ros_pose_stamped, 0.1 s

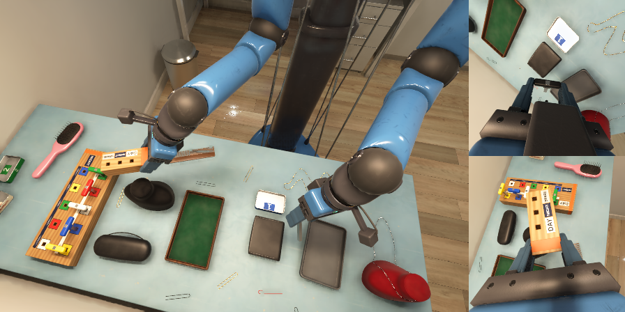R 357 -491 193, 12 -58 -81, -98 -21 1, 50. L 478 -101 174, 14 -27 -95, -32 90 -30, 51. Base. Camera 609 -261 729, -45 -1 -89, -6 100 1
right_pose: {position: {x: 0.3571, y: -0.4906, z: 0.1934}, orientation: {x: 0.740, y: -0.596, z: 0.241, w: 0.198}}
right_gripper: {position: 0.0497}
left_pose: {position: {x: 0.4784, y: -0.1010, z: 0.1741}, orientation: {x: -0.173, y: 0.973, z: -0.146, w: 0.044}}
left_gripper: {position: 0.0510}
base: {forward: 0.0000, left: 0.0000, turn_left: 0.000}

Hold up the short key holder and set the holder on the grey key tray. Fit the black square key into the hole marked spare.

right_pose: {position: {x: 0.3730, y: -0.4434, z: 0.1928}, orientation: {x: 0.787, y: -0.532, z: 0.257, w: 0.178}}
right_gripper: {position: 0.0397}
left_pose: {position: {x: 0.4731, y: -0.1205, z: 0.1876}, orientation: {x: -0.229, y: 0.960, z: -0.163, w: -0.014}}
left_gripper: {position: 0.0415}
base: {forward: 0.0001, left: -0.0002, turn_left: 0.000}
